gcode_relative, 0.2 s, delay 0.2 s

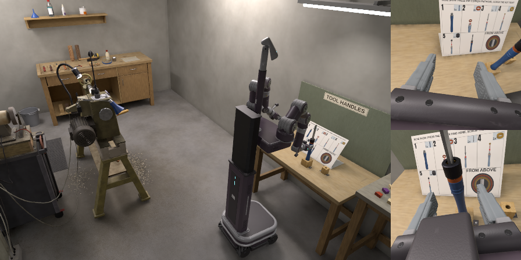R 481 -65 258, 92 27 -27, 28 -96 0, 70. L 445 245 370, 80 -22 -55, -27 -96 0, 66. Base. Camera -1270 -1408 1524, 39 78 -49, 89 -45 0

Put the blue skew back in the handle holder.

G4 P0
